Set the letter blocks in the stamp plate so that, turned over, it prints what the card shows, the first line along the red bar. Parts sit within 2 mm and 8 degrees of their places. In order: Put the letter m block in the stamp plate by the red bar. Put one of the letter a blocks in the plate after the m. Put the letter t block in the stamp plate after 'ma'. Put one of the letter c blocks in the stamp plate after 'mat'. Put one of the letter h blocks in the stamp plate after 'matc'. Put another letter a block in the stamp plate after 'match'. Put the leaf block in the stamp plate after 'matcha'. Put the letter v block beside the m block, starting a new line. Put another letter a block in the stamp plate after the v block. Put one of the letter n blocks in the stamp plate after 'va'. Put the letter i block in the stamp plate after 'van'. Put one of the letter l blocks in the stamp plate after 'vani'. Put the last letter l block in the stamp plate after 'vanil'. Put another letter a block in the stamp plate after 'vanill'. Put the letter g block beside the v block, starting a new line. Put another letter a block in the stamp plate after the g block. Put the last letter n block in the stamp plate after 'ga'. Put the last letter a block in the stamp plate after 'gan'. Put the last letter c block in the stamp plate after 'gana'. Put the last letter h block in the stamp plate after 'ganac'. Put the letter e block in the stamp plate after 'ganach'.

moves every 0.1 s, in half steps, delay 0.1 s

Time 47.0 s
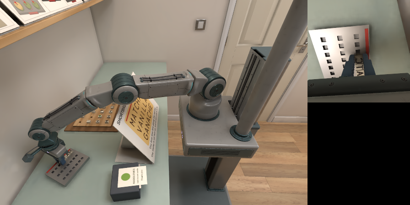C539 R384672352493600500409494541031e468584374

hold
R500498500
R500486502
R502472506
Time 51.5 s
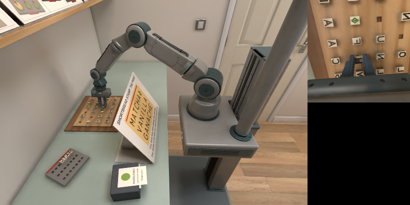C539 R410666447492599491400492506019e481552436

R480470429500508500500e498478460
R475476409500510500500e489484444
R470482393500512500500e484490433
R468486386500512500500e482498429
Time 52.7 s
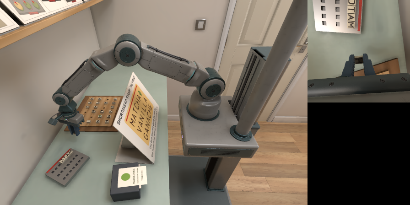C539 R390660376490599493405492530019e473558392

R468508388498510500500
R468510393498512500500
R473514407500512502500
R478516425500510502500
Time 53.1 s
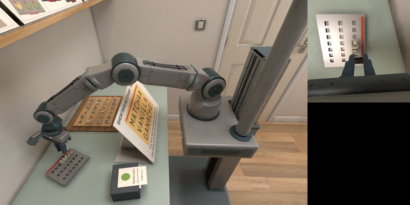C539 R384662356489599494407492537019e470571378

R485516449498508500500
R490516470
R495510486500502500500
hold
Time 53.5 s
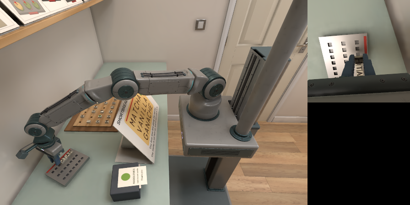C539 R382665348489599494409492541019e469580374

hold
R500500502
hold
hold
R500510502
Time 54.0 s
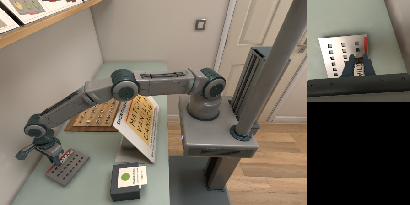C539 R382665348489599494409492541019e469580374

R500520502
R500522502
R500518502
R500518502
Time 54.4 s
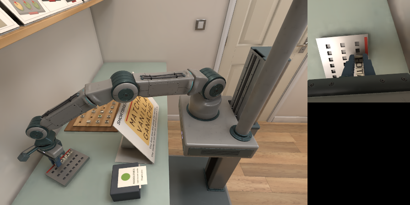C539 R382669348489599494409492541019e469582374

R500518500
R500518500500500500500
hold
hold
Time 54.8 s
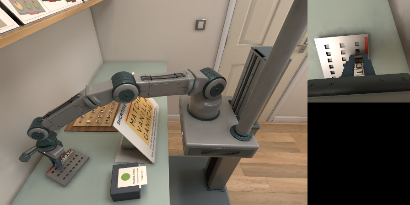C539 R382669348488599494409492541019e469582374

R500508500
R500498500
R500496500
R502496500498500500500
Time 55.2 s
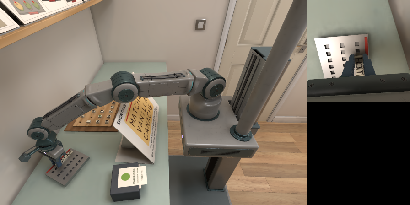C539 R382669348489599494409492541019e469582374

R502502500
R500508500
R500512500
R498514500
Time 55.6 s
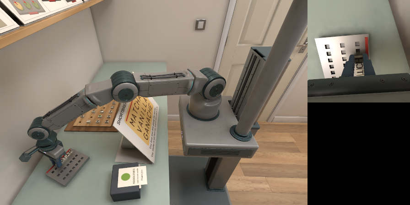C539 R382670348489599493409493541019e469582374

R498512500
hold
hold
R500500500500500500500
hold
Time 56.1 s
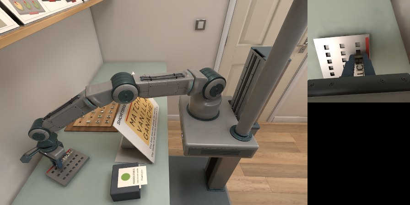C539 R382671348489599493409493541019e469583374

hold
hold
R500500500500500500514
R500500500500500500507
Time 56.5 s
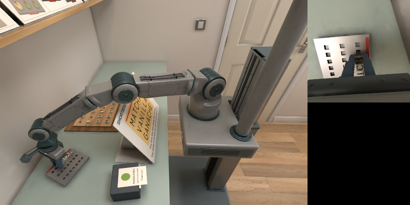C539 R382671348489599493409493541033e469583374

hold
R500500500
R500496500
R500484502500500502500
R503472512500492502500
